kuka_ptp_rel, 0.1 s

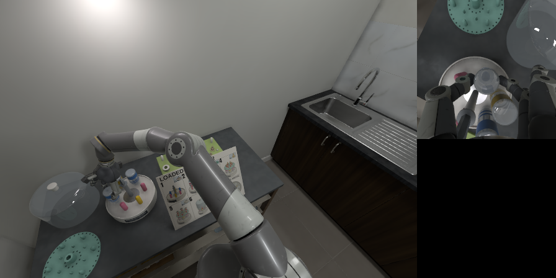R joints -31 71 50 57 -51 76 -8, 431 628 149, -26 20 -94, 62 79 0, 45, tips 0 -35 176, 30 104 173, 0 33 178, -30 95 176. Torso joints 853. Base. Camera 22 155 906, 71 -1 -70, -2 -100 0

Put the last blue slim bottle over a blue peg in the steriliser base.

GRIP(43.7)
SET_thumb({thumb_x 0.0, thumb_y -3.0, thumb_z 1.0})
SET_index({index_x 0.0, index_y -1.6, index_z 0.9})
SET_middle({middle_x 0.0, middle_y 5.1, middle_z 1.0})
